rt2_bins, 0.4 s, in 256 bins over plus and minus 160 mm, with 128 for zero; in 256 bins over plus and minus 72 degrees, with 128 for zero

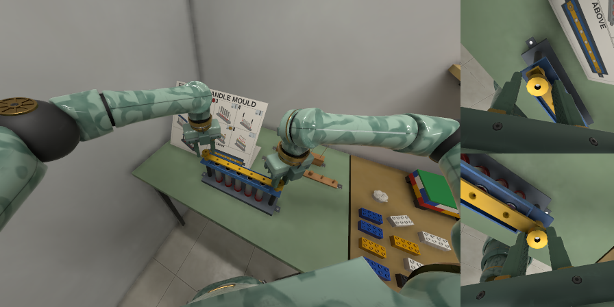R 356 -218 971, 0 -2 -100, 11 -99 2, 26. L 531 -8 968, 0 1 -100, 8 -100 -1, 42. Base. Camera 141 -17 1379, 66 -14 -74, -21 -98 0

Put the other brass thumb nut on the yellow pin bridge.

0 128 128 128 128 128 159 163 129 128 127 128 128 98 206 128 128 128
